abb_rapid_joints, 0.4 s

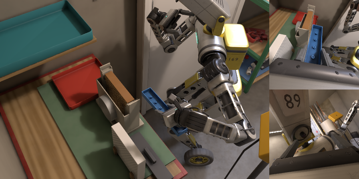R joints 31 -1 -19 129 -50 75 -4, 182 -4 355, -69 63 35, 55 77 -32, 110. L joints 121 111 -81 101 -48 98 -47, 283 446 280, 47 -63 -62, -81 -58 -2, 44. Torso joints 318. Base. Camera 362 1078 1197, 3 -62 -78, -100 -5 0
T_ROB_R: MoveAbsJ [31.0,-0.6,-19.3,128.6,-50.2,74.7,-4.3], vmax, fine, tool0;
T_ROB_R: g_MoveTo 110.0;
T_ROB_L: MoveAbsJ [120.9,111.2,-81.0,100.8,-48.2,98.4,-47.5], vmax, fine, tool0;
T_ROB_L: g_MoveTo 44.4;
Set_torso [318.2];
Set_base [0.0,0.0,0.0];

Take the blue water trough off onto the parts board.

T_ROB_R: MoveAbsJ [30.9,-0.6,-19.3,128.7,-50.2,74.8,-4.3], vmax, fine, tool0;
T_ROB_L: MoveAbsJ [120.6,121.6,-95.2,102.6,-51.0,92.7,-63.1], vmax, fine, tool0;
T_ROB_L: g_MoveTo 36.4;
